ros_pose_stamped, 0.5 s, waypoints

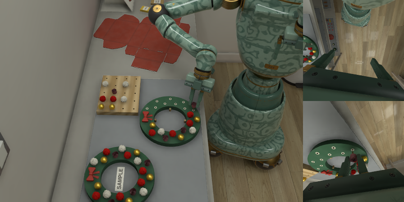R 452 -295 76, 42 -6 -91, 14 99 0, 22. L 348 28 311, 0 0 -100, 0 100 0, 110. Base. Camera 1392 -209 1105, -65 -19 -74, -28 96 0
right_pose: {position: {x: 0.4523, y: -0.2951, z: 0.0756}, orientation: {x: 0.070, y: 0.974, z: -0.016, w: 0.216}}
right_gripper: {position: 0.0218}
left_pose: {position: {x: 0.3477, y: 0.0284, z: 0.3114}, orientation: {x: 0.000, y: -1.000, z: 0.000, w: 0.000}}
left_gripper: {position: 0.1100}
base: {forward: 0.0000, left: 0.0000, turn_left: 0.000}

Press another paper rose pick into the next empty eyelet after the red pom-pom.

right_pose: {position: {x: 0.4523, y: -0.2951, z: 0.0476}, orientation: {x: 0.070, y: 0.974, z: -0.016, w: 0.217}}
right_gripper: {position: 0.0161}
left_pose: {position: {x: 0.3476, y: 0.0283, z: 0.3112}, orientation: {x: 0.000, y: -1.000, z: 0.000, w: 0.000}}
base: {forward: -0.0002, left: -0.0002, turn_left: 0.000}
